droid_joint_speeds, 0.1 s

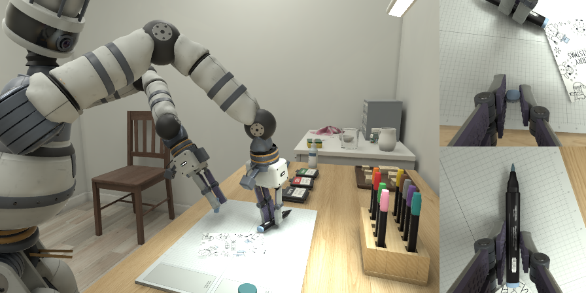R joints 141 -9 -21 87 49 -37 -66, 517 -256 36, 21 8 -97, 40 -92 1, 16. L joints 127 -2 60 101 -115 -37 83, 411 -149 55, 39 -44 -81, -65 -75 10, 15. Torso joints 410. Camera 134 -837 339, 38 90 -19, 92 -39 -2

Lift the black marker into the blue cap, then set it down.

[0.24, 0.30, 0.26, 0.25, -0.08, 0.25, -0.74, 1.00, -0.15, 0.32, 0.20, -0.18, 0.64, 0.12, 0.35, 1.00, 0.000]
